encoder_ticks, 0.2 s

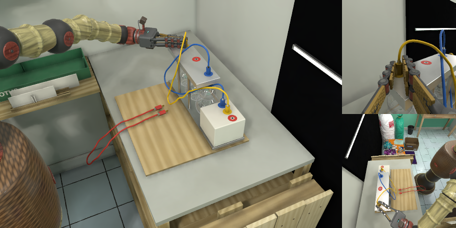R joints -35 85 15 22 -93 84 -57, 877 267 1085, 68 -74 -1, -74 -68 0, 15. Torso joints 413. Camera 240 -734 1773, 36 64 -68, 85 -53 -6
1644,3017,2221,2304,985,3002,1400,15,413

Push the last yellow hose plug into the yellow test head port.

1643,3002,2234,2310,992,2995,1407,31,414
